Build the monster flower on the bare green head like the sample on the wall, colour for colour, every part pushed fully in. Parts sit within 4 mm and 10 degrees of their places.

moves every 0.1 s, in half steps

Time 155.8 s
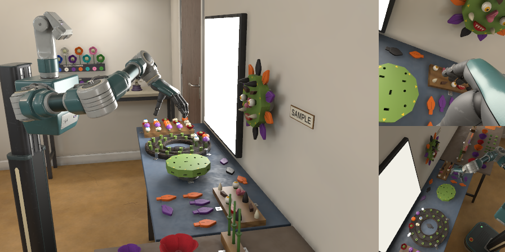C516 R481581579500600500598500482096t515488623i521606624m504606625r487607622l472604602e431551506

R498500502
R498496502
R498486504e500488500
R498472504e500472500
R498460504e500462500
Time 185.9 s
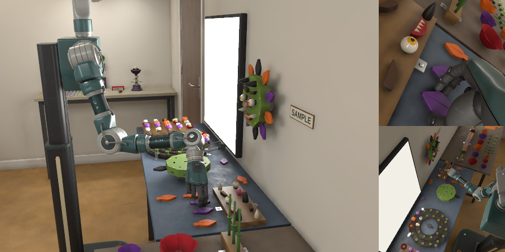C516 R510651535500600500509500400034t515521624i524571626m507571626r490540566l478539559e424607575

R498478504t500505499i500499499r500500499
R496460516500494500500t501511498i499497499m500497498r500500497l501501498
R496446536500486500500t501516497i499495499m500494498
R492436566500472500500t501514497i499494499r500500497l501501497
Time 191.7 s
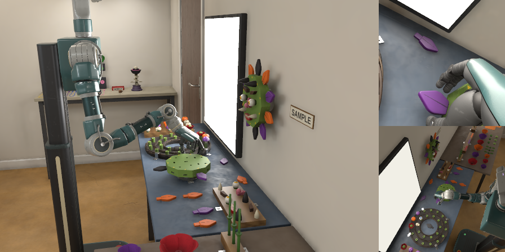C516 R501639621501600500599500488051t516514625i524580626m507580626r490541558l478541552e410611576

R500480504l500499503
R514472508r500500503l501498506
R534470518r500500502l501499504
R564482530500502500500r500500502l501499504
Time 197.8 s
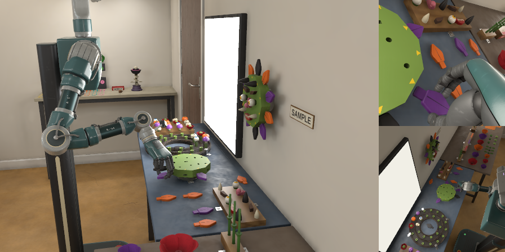C516 R474640567500600500573500432032t515521624i524568626m506567625r490542556l478541551e380597547

R500500502500500500500
hold
hold
R502498504
R504498508
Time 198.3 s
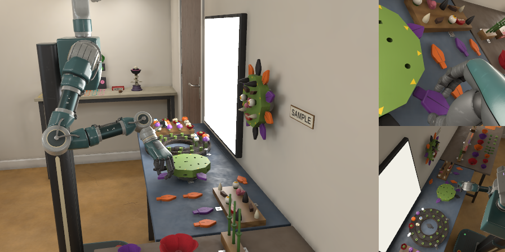C516 R474640567500600500573500432032t515521624i524568626m506567625r490542556l478541551e380598547

R504500510
R504500508
R504500508e510500496
R504500508
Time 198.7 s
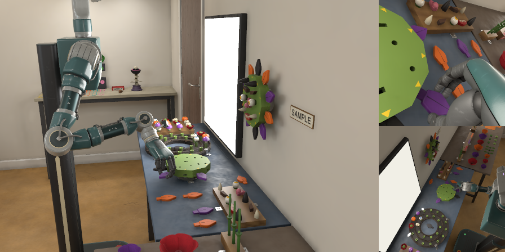C516 R476640569500600500573500432032t515521624i524568626m506567625r490542556l478541551e382598548

hold
hold
hold
R506498508
R512498514
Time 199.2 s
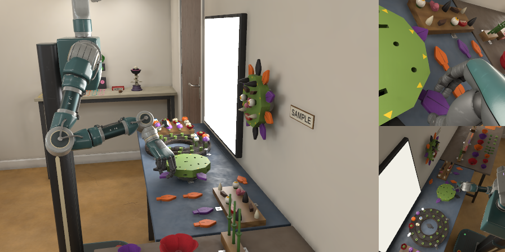C516 R476640569500600500573500432032t515521624i524568626m506567625r490542556l478541551e384599548

R512500516
R510500514
R504498510
hold
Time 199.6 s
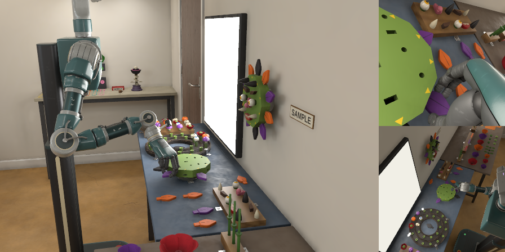C516 R478640572500600499573500432032t514521624i524568626m506567625r490542556l478541551e386601550

R500498504
hold
Rt501510498i500495499m500494498r500501500
Rt500504500i500498500m500498500
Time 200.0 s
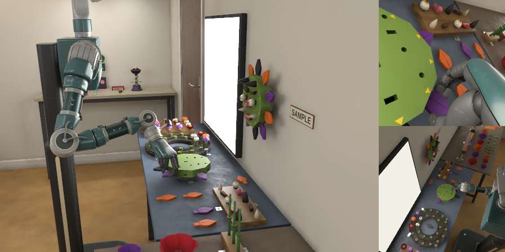C516 R478640572500600499573500432032t514521624i524568626m506567625r490542556l478541551e386601550

R500496504t500499500i500501500m500501500r500499500
Rt500499500i500501500m500501500r500499500
Rt500498500i500502500m500502500
Rt500498500i500503500m500502500
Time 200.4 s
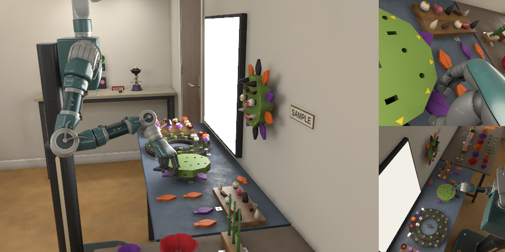C516 R479640572500600500573500432036t514519624i524570626m506569626r490541556l478541551e386601550

Rt500495500i500507500m500507500r500500501l500499501
Rt501490500i500512500m500513499r500499504l501498503
Rt501489500i500513500m500514500l501498505
R500490500t501493500r500499507
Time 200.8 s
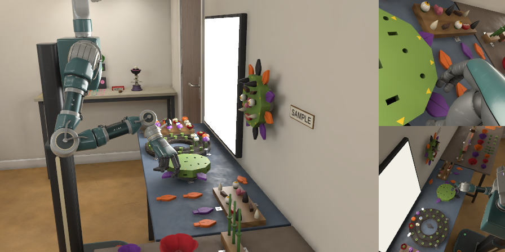C516 R479639572500600500573500432056t515510624i524581626m506581625r490540559l479540554e386601550

R500480498t500498500m500504500
R508472488500504500500r500500504l500500502
R518470472500510500500r500500502l500500502
R536476446500516500500r500500502
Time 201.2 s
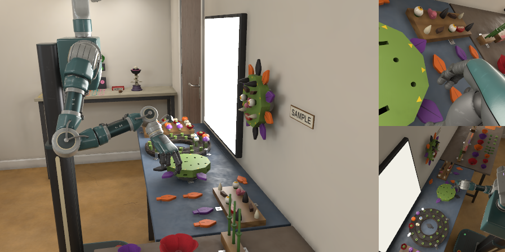C516 R481634569500600500571500430062t515508624i524585626m506585625r490540564l478539557e389600549

R550488424500522500500l500500502e542494488
R560496408500526500500e552494486
R564498400500528500500e558494490
R566498398498530500500e562494494
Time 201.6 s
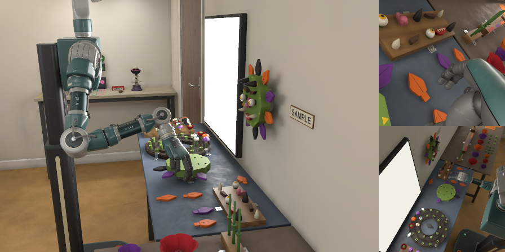C516 R493633550500600501557501418062t515508624i524586626m506585625r490540566l478539559e399600547

R566498398498530500500l501500501e568490496
R564506400498530498500e570488498
R560518406498528498500
R548538424498522500500
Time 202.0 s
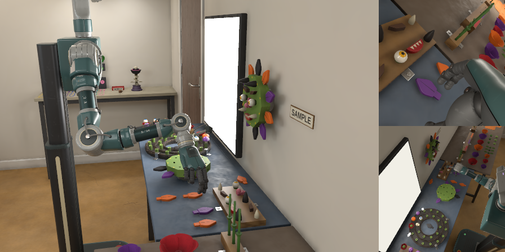C516 R508635528500600500538501407062t515508624i524586626m506585625r490540566l479539560e414597547

R534554446498516500500
R518558472498510498500
R504550490
R498528500
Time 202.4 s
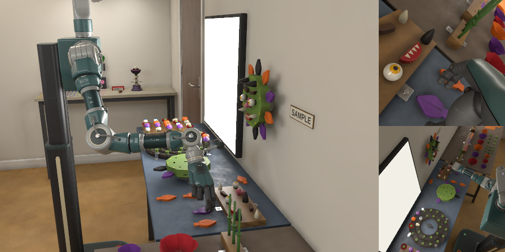C516 R513646520500600500530500405062t515508624i524586626m506585625r490540566l479539560e421597550

hold
R498500504
hold
hold
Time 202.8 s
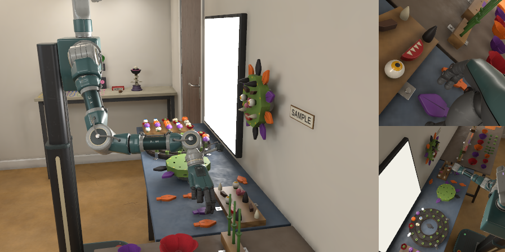C516 R513647520500600500530500405062t515508624i524586626m506585625r490540566l479539560e420598550

hold
R496510500t500505500i500496500m500494500
R496522500t500511500i500490500m500489500
R496518500t500512500i500490500m500488500
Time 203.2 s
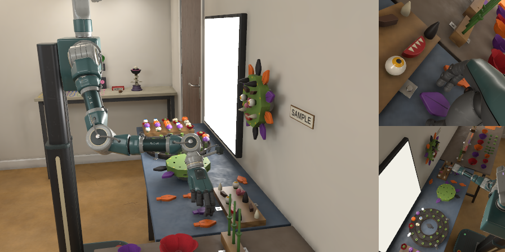C516 R512651520500600500530500405049t515515625i524579626m506578626r490540566l479539560e420598551

Rt500511500i500489500m500488500
Rt500510500i500492500m500495500
Rt500503500i500493500m500494500
Rt500500499i500498499m500498499
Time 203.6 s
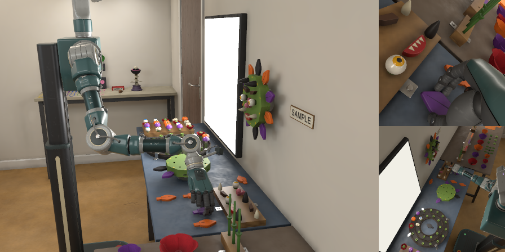C516 R512651520500600500530500405034t515522625i524570626m506571626r490540566l479539560e420598551

R498498502t500505498i499497499m500494498r500500498l500500498
R498488502t501512497i499495498m500494497r500500497
R498474502t501514497i499494499m500494498l501500497
R496456504500496500500t501514497i499493498m499493498r500500497
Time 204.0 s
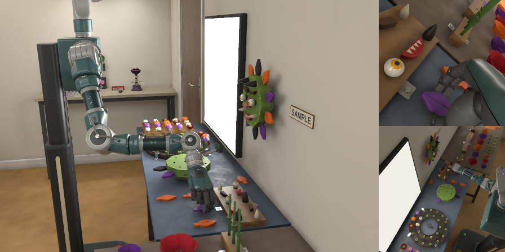C516 R512647520500600500530500405032t515522624i524569625m507569625r490540563l479539557e420598551

R492442512502490500500i499494499r500500497l501501497
R482434530500476500500e470488470
R472432552500462500500m500493498r500500497l500500498e450486462
R460440574500444500500r500500497l500500498e434484460
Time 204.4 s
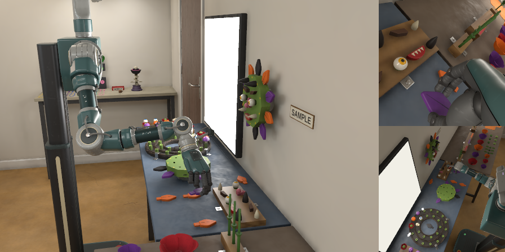C516 R508634528500600500550500413032t515522624i523569625m506569625r490540560l479540554e414596545

R452452588500432500500e424480460
R448472594500426500500t500513498r500501498l500501498e424476460
R448488596502426500500e430470462
R448496596502426502500
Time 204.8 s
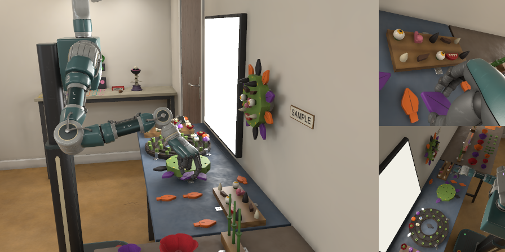C516 R498629548500600500587500451032t515522624i523569625m506569625r490541558l479541552e398591536

R450498596502426500500r499501499l500501499
R450498596502426500500
R450498596502426500500
R450500596502426500500r500501499
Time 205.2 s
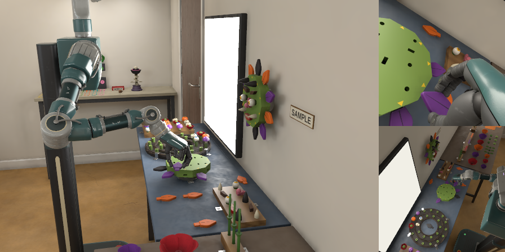C516 R487628568500600500600500504032t515522624i523569625m506569625r490541557l478542552e389582529

R450502596502426500500
R450500594502426500500
R450500596502424500500
R450500596502424500500
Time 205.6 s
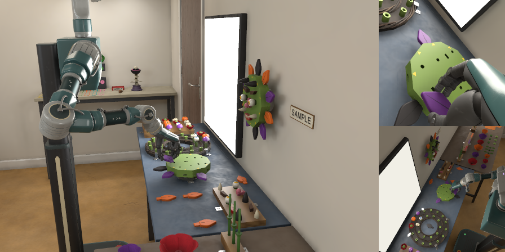C516 R476629588500600499583501556032t515522624i523569625m506569625r490542556l478542551e393571521

R452500594502428500500
R456502586502434500500
R462506576502442500500
R472522554502458500500
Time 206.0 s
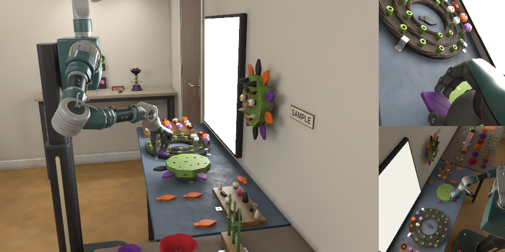C516 R467629605500600500549500587032t515522624i523569625m506569625r490542556l478542551e405569520

R484538532502474500500
R492546514
R498544506
R498528502
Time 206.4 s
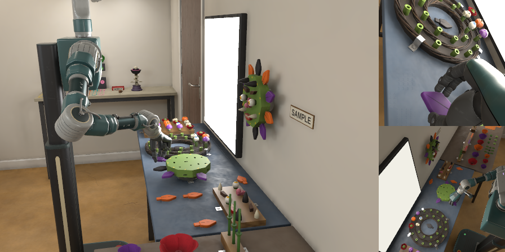C516 R466639608500600500542500591032t515522624i523569625m506569625r490542556l478542551e406574523

R498510502t499513497r500501499
hold
hold
R504502500498498500500
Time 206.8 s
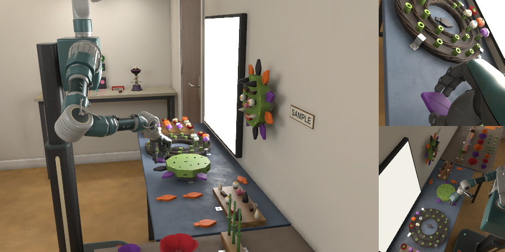C516 R466639607500600500542500591032t514522624i523569625m506570625r490543556l478542551e406575524

R508504498
R508502496498498500500
R506500496
R506498498
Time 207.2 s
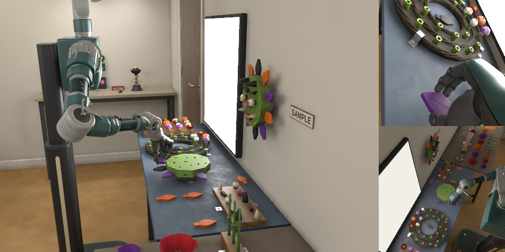C516 R468640606499600499541501591032t513522624i523569625m506570625r490543556l478542551e407575524

R506498500
hold
Rt502513497
hold
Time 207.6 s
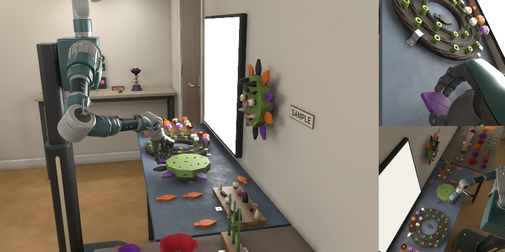C516 R469640606499600499541501591032t514522624i523569625m506569625r490543556l478542551e408575524

hold
R506500498
R514500494
R516500492
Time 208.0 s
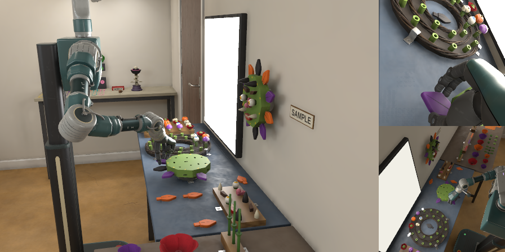C516 R471640605499600499541501591032t514522624i523569625m506569625r490543556l478542551e409575524

R512498494
R506498498
hold
hold
Rt500506499i500497499m500496499
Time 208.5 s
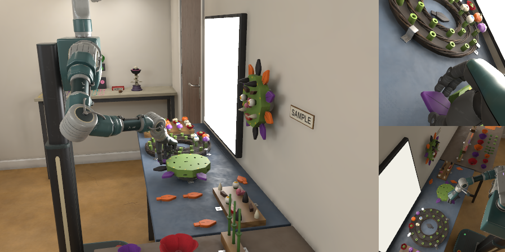C516 R472640605499600499541501591032t515522624i524569625m506570625r490543556l478542551e410575524

Rt499500500i500499500m500499500
Rt500499500i500501500m500501500
Rt500498500i500502500m500502500
Rt500498500i500502500m500502500
R498498502t500497500i500503500m500503500
Rt500492500i500509500m500509500r500500503l500499502
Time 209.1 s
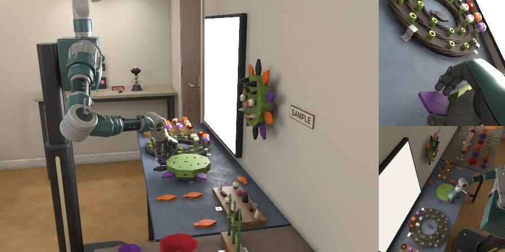C516 R472640604499600499541501591038t515519624i524572625m506572626r490543556l478542551e410575524

R498496502t500488500i500513500m500513500r500499504l500498505
R498488502t500491500r500498507l500499504
R498478502
R498462498500498500500r500500504l501500502
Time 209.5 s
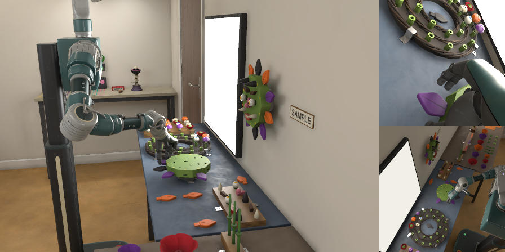C516 R472637604499600499541501591061t515509624i524584625m506585626r490541562l478540556e410573524

R498450488500496500500r500500502
R500448466500490500500r500500502l500500502
R504456440500482500500l500500502e506414462
R508472410500474500500r500500502e502400462
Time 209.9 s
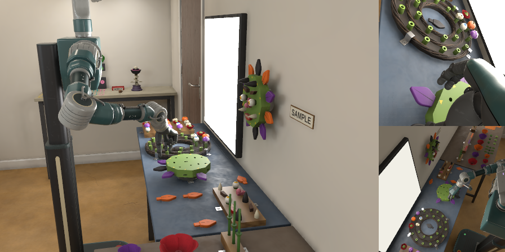C516 R473627597500600499534501594062t515508624i524585625m506585626r490541565l478540558e412560517

R512486390500468500500r500499501
R514498382500466500500
R514510382500464500500l500499501
R514530380500464500500
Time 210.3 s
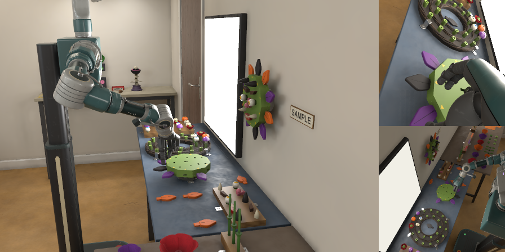C516 R476627572500600499510501599062t515508624i524585625m506585626r490540566l478540559e412544513

R512550380500464500500
R510570390500466500500
R508580408500472500500l501500500
R504572440500480500500
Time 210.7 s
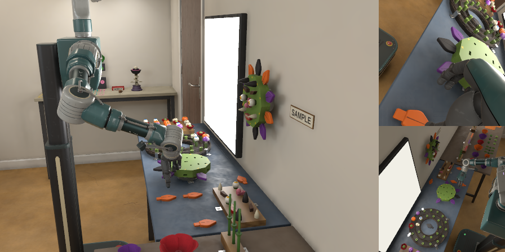C516 R479640548501600500487500599062t515508624i524585625m506585626r490540566l478539560e412559517

R500554468498486500500
R498530488
hold
hold
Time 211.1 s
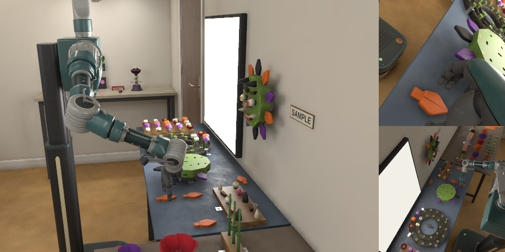C516 R479647543500600500481500598062t515508624i524585625m506585626r490540566l479539560e414565520

hold
hold
Re498516508
Re492532514
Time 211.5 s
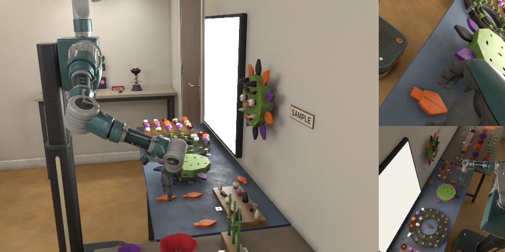C516 R480647543500600499481501598062t515508624i524585625m506585626r490540566l479539560e414566520

R498500502e488542520
R498500502e490542522
Re494530518
hold
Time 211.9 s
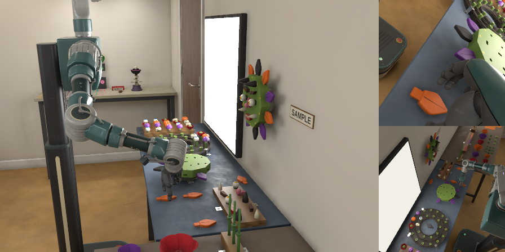C516 R480648543500600500481500598062t515508624i524585625m506585626r490540566l479539560e411574524

hold
R496510502t500503500i500498500m500498500
R494520502500500502500t500508500i500492500m500492500
R496516504t500512500i500488500m500488500
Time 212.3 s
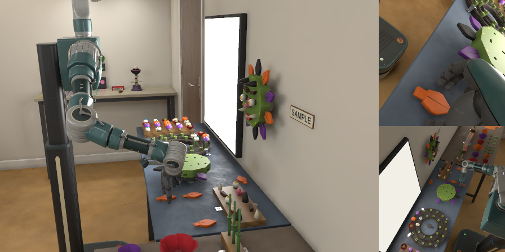C516 R479650543499600500481500598053t515513624i524580625m506581626r490540566l479539560e412575525

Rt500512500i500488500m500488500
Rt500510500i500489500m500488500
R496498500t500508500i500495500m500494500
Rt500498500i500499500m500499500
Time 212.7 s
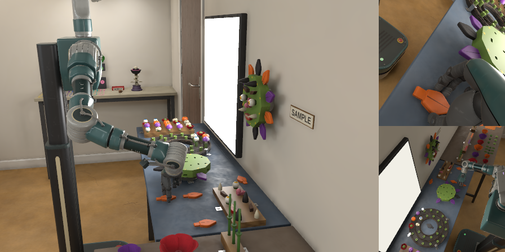C516 R479651543499600500481500598033t515522625i524570626m506570626r490540566l479539560e412576526

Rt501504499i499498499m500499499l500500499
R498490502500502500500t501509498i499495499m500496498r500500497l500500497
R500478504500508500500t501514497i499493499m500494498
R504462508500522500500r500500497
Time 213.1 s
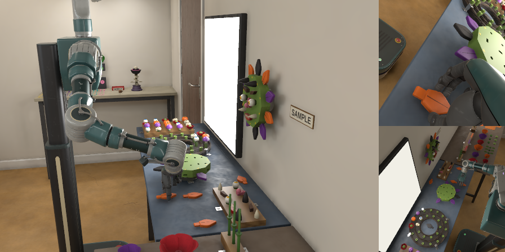C516 R480648544499600500485500599032t515523624i524570626m506569625r490540563l479539557e411575525

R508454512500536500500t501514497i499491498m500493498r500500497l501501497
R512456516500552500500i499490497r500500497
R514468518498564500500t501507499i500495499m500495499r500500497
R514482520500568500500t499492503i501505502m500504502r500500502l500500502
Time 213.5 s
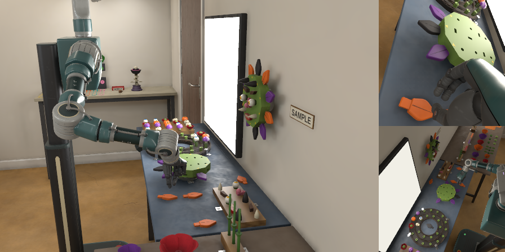C516 R483640547499600499526501597010t516536622i523561624m506561623r490540560l479540554e403571521

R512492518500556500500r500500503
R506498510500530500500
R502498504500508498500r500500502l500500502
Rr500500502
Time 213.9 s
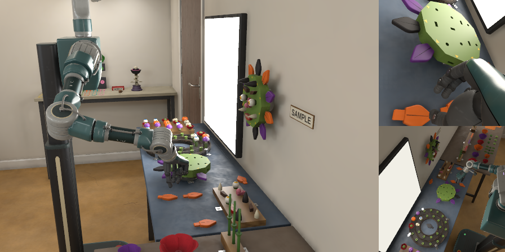C516 R484639548499600500544500590025t515527625i524567626m506567625r490540564l479540557e398572521

Rl500500502
R498498502r500500502
R496500500500494500500t500494500i500506500m500506500r500501501
R492502496500486500500t500489500i500511500m500511500l500499501
R488512492500472500500t500484500i500516500m500516500
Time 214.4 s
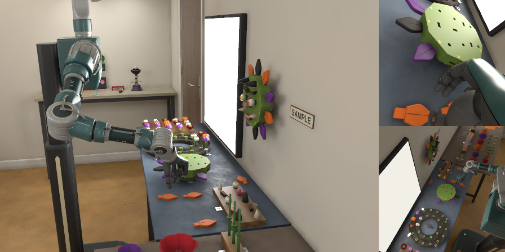C516 R484640548499600500539500592035t515522625i524572626m506572625r490540566l479540559e399572522

R484522490500460498500t500486500i500513500m500513500
R484530488500458498500
R486534490500462500500
R490524494500476500500
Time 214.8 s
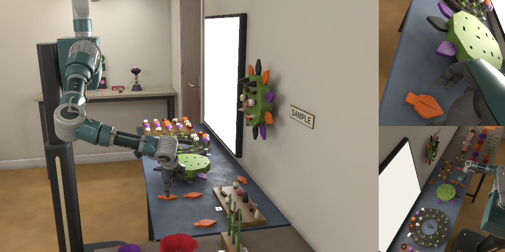C516 R481646545500600500511500599061t515509625i524585626m506585625r490540566l479539560e404574523

hold
R496500502498498500500
R496498502
Rt500501500m500499500
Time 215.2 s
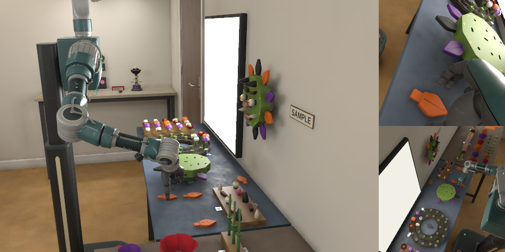C516 R480647545500600500507500600062t515508625i524585626m506585625r490540566l479539560e405574524

R498508500t500507500i500494500m500493500
R498522500t500512500i500489500m500488500
R496520502i500489500m500488500
R498508502t500510500i500488500m500488500
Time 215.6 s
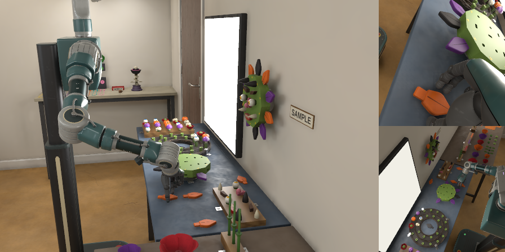C516 R480650545500600500507500600042t515518625i524575626m506574625r490540566l479539560e406576525

Rt500509500i500493500m500495500
Rt500503500i500494500m500495500
Rt501502499i499497499m500498499
Rt501508498i499495498m500495498r500500498l500501498
